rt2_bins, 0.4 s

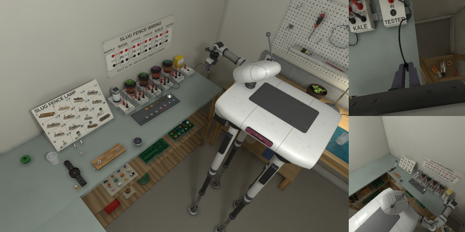R 661 -426 994, 18 1 -98, 3 -100 -1, 10. Base. Camera -95 968 2166, 39 -53 -76, -74 -67 9

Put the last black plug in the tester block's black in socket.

0 181 134 140 129 72 124 255 128 128 128
